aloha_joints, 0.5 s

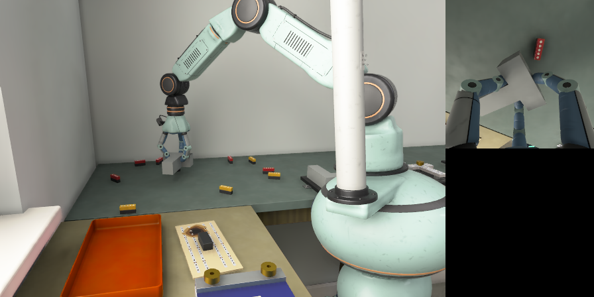R joints -15 42 82 -3 49 131, 551 149 72, 1 0 -100, -41 -91 0, 43, tips 0 -28 145, 28 16 146, -24 12 145. Torso joints 280. Base. Camera -327 775 381, 70 -67 -25, -70 -72 0
[-0.256, 0.727, 1.434, -0.045, 0.847, 2.280, 0.30, 0.000, -0.028, 0.145, 0.028, 0.016, 0.146, -0.024, 0.012, 0.145, 0.280, 0.000, 0.000, 0.000]

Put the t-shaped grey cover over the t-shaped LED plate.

[-0.123, 0.495, 1.764, -0.032, 0.749, 2.096, 0.19, 0.000, -0.008, 0.137, -0.001, -0.002, 0.131, 0.002, 0.000, 0.132, 0.280, 0.000, 0.000, 0.000]
